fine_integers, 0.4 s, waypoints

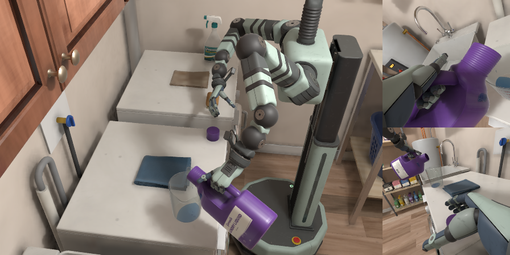R 341 75 120, -60 60 -52, 70 71 2, 79, tips 13 -7 104, 18 84 105, 3 85 105, -11 85 102. L 334 609 212, 14 -4 -99, -59 -80 -5, 0, tips 57 -80 66, 18 -29 55, 5 -27 50, -10 -26 49. Camera 307 1347 1068, 11 -76 -64, -99 -14 0
34107,7468,11982,-8056,-20025,-4732,7858,1301,-661,10447,1782,8440,10518,331,8472,10538,-1066,8536,10216,33384,60912,21166,-29672,9798,-2196,0,5664,-7981,6560,1797,-2905,5460,454,-2698,4994,-992,-2590,4902

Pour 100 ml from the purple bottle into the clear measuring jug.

34045,7357,12021,-8041,-20023,-4758,7845,1309,-656,10454,1789,8515,10579,327,8453,10540,-1070,8516,10220,33265,60849,21839,-29584,9784,-1355,0,5311,-8082,6672,1840,-3054,5102,384,-3208,4531,-962,-3001,3956
